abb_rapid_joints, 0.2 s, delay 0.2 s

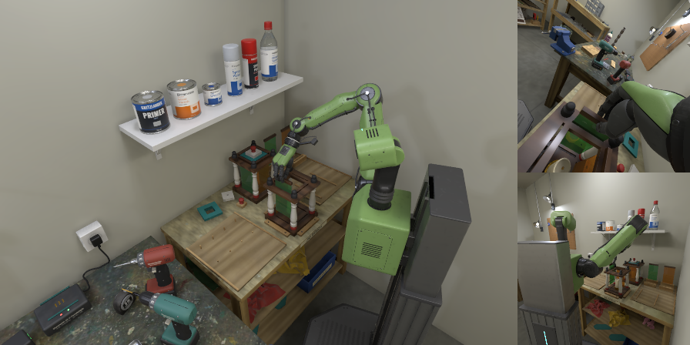R joints -12 136 116 41 96, 429 -216 266, 5 9 -99, 35 93 10, 7, tips 16 36 124, 24 58 126, 7 58 125, -10 37 59. Torso joints 557. Base. Camera 81 793 1067, 34 -74 -58, -92 -38 -5
MoveAbsJ [-11.9,136.3,116.1,40.8,96.5], vmax, fine, tool0;
g_MoveTo 6.7;
Set_thumb [15.5,36.0,124.1];
Set_index [23.5,57.8,125.6];
Set_middle [6.5,57.6,125.2];
Set_ring [-9.9,37.3,58.5];
Set_torso [556.8];
Set_base [0.0,0.0,0.0];

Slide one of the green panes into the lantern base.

MoveAbsJ [-11.7,136.5,116.0,41.0,96.7], vmax, fine, tool0;
g_MoveTo 0.0;
Set_thumb [17.3,54.5,116.5];
Set_index [21.8,48.2,122.2];
Set_middle [5.2,48.1,120.9];
Set_ring [-9.9,37.2,58.5];
Set_torso [517.9];
